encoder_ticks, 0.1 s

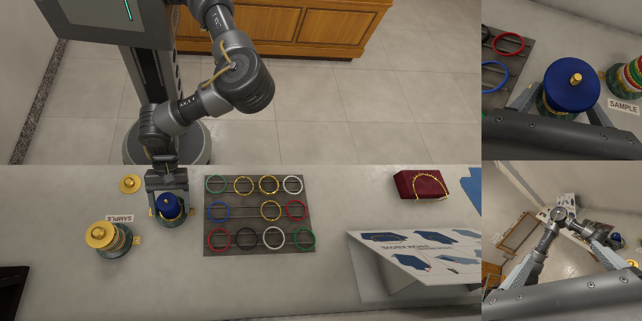R joints 116 20 -47 130 -66 2 -6, 329 64 515, 22 88 -42, 83 -39 -39, 110. L joints 96 26 -124 112 -60 -48 2, 594 230 30, 66 10 -74, 15 -99 0, 82. Torso joints 734. Base. Camera 790 378 765, -45 6 -89, -5 99 9
3367,2273,1511,3533,1298,2068,1975,110,3141,2340,632,3320,1369,1499,2071,82,734,0,0,2048

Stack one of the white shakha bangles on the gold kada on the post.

3368,2273,1511,3534,1298,2068,1977,110,3172,2336,642,3365,1309,1512,2136,82,734,0,0,2048
